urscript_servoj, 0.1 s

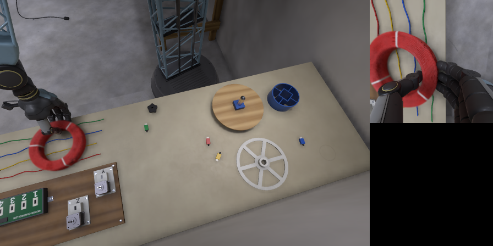R joints 79 78 5 69 6 23 118, 298 -804 33, 16 -15 -98, -91 35 -21, 31, tips 0 -29 176, 30 20 178, 0 25 178, -30 22 178. Torso joints 816. Base. Camera 774 -499 726, -29 20 -94, 51 86 2
servoj([1.3771, 1.3676, 0.0933, 1.1989, 0.0972, 0.3937, 2.0633])
rq_move(202)
set_thumb([0.000, -0.029, 0.176])
set_index([0.030, 0.020, 0.178])
set_middle([0.000, 0.025, 0.178])
set_ring([-0.030, 0.022, 0.178])
set_torso([0.816])
set_base([0.000, 0.000, 0.0000])

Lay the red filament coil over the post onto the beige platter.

servoj([1.3877, 1.3349, 0.1099, 1.2302, 0.0646, 0.3927, 2.0862])
rq_move(227)
set_thumb([0.000, -0.010, 0.169])
set_index([0.030, 0.009, 0.174])
set_middle([0.000, 0.016, 0.175])
set_ring([-0.030, 0.011, 0.174])
set_torso([0.818])
